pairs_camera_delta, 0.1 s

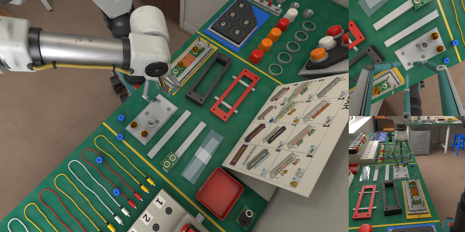R -50 -81 676, 1 35 94, -99 -15 7, 41, tips 0 -27 199, 23 14 200, -23 14 200. Base. Camera 1483, -1 -36 -93

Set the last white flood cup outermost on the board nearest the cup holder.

position x=-29 y=+61 z=-10 rotation rx=-0.3 ry=-0.2 rz=+0.1 grip=+1 thumb thumb_x=+0 thumb_y=+0 thumb_z=+0 index index_x=+0 index_y=+0 index_z=+0 middle middle_x=+0 middle_y=+0 middle_z=+0 | base forward=+0 left=+0 turn_left=+0.0
